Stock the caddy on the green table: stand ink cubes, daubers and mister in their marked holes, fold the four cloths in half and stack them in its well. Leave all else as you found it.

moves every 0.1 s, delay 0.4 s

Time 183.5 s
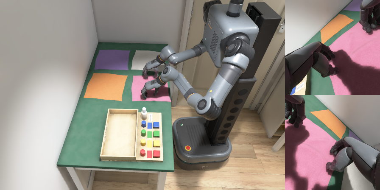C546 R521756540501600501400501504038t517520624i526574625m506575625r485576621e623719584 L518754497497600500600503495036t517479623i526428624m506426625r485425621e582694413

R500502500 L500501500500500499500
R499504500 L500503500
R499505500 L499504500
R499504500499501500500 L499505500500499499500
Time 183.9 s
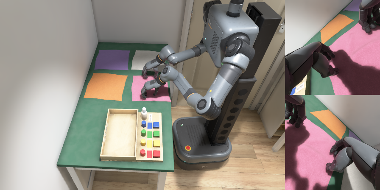C546 R521756540501600501400501504040t517518623i526575624m506575625r485576621e622720584 L518754497497600500600503495040t517481623i526426624m506425625r485425621e582694413

R499503500
L500501500
hold
hold
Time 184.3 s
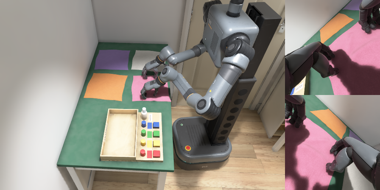C546 R521757540501600501400501505040t517518623i526575624m506575625r485576621e622720584 L518756497498600500600502495040t517481623i526425624m506425625r485425621e582694414

hold
R500502500 L500501500
R500503500 L500503500
R501503500 L500503500
R501503500 L500503500
R500504500 L500503500
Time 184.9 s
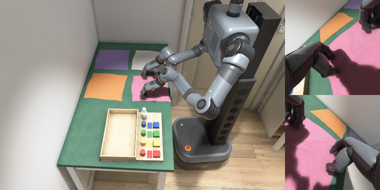C546 R521758540501600500400501505040t517518623i526575624m506575625r485576621e622720583 L518756497499600500600501496040t517481623i526425624m506425625r485425621e582695414

Rm500499500
L500503500t500500501i500499501
hold
L500504499
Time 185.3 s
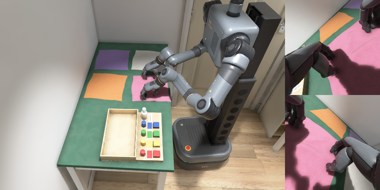C546 R521759540500600500400500505040t517518623i526575624m506576624r485576621e623720583 L518757497499600500600501496039t517481623i526426624m506425624r485425621e582695414

Lt500501500i500498500
hold
Rt499501500
R500503500 L500503500
R500501500 L500501500
R500499500m500499501 L500499500i500498500
R501497500 L500498500
R501496500 L500496500
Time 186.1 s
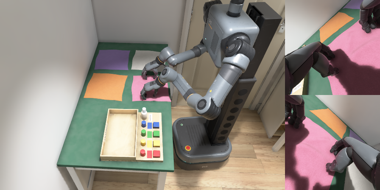C546 R521759540500600500400500505040t517518623i526575624m506575624r485576621e622720583 L518757497499600500600501496039t517481624i526426625m506425624r485425621e582695414

R501497500t501499500 L502496499i500501500
R502498500m500500499 L505498499
R502500500 L506500500
R502501500 L505501500
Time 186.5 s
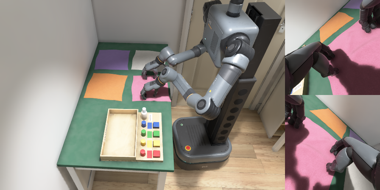C546 R521758540501600500400501505039t516519623i526575624m506575625r485576621e623720583 L518757497499600500600501496041t517482624i526424625m506425624r485425621e582695414

R501503500m500501500 L503503500
R500503500 L502504500
R500502500
hold
